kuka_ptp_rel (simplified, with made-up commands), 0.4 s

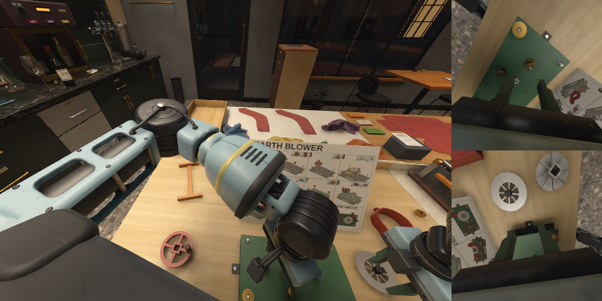R joints 94 65 -75 129 -100 93 136, 384 -281 125, 0 -1 -100, -96 -29 0, 44. L joints 118 4 -100 114 88 -80 -122, 323 -47 125, 1 0 -100, 78 62 0, 44. Torso joints 424. Base. Camera 183 31 561, 71 27 -65, 36 -93 0

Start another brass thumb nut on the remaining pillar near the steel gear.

R: PTP_REL {A1 0.13, A2 0.06, A3 0.07, A4 0.81, A5 -0.01, A6 0.23, A7 0.73}
L: PTP_REL {A1 0.17, A2 0.20, A3 0.06, A4 0.89, A5 -0.19, A6 0.01, A7 0.71}
SET_base({forward 82.7, left -47.2, turn_left -0.17})
